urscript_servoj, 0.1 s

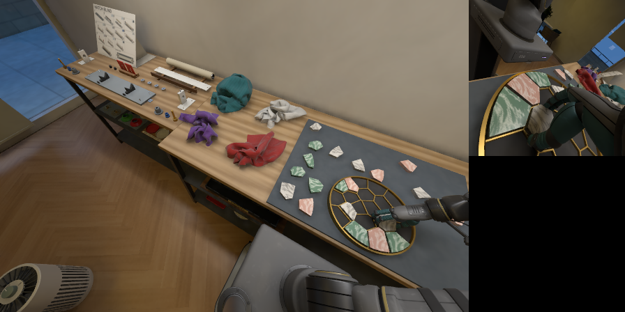R joints 67 48 46 87 -7 85 -124, 382 -168 41, -10 -2 -100, -25 97 1, 53, tips 13 6 104, 17 70 106, 4 73 105. Torso joints 475. Base. Camera 1 195 636, 49 29 -82, 51 -86 0
servoj([1.1704, 0.8455, 0.8035, 1.5141, -0.1246, 1.4909, -2.1595])
rq_move(88)
set_thumb([0.013, 0.006, 0.104])
set_index([0.017, 0.070, 0.106])
set_middle([0.004, 0.073, 0.105])
set_torso([0.475])
set_base([0.000, 0.000, 0.0000])

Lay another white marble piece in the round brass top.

servoj([1.1701, 0.8452, 0.8031, 1.5150, -0.1259, 1.4887, -2.1590])
rq_move(134)
set_thumb([0.013, 0.009, 0.104])
set_index([0.017, 0.068, 0.106])
set_middle([0.004, 0.072, 0.105])
